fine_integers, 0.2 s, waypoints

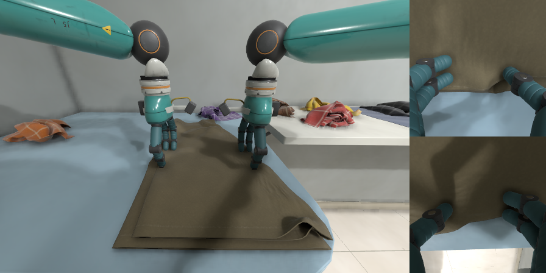R 491 -115 -21, 0 -1 -100, 100 -1 0, 59, tips 0 -39 145, 12 37 146, -12 38 146. L 496 100 -19, 0 -1 -100, -100 1 0, 60, tips 0 39 145, 12 -38 146, -12 -38 146. Base. Head 0 25. Camera 193 0 168, 91 0 -42, 0 -100 0
49132,-11548,-2079,22243,22088,-19,5937,0,-3909,14523,1152,3711,14615,-1152,3766,14648,49633,10022,-1927,22021,-22276,126,5965,0,3899,14517,1152,-3794,14648,-1152,-3760,14634,0,0,0,-12,4368

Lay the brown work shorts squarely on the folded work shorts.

49074,-11565,-2457,22262,22120,-116,6041,0,-3885,14529,1152,3922,14703,-1152,3807,14652,49635,10023,-2158,22012,-22265,104,6037,0,3995,14536,1152,-3791,14627,-1151,-3775,14614,5,-17,0,5,4369
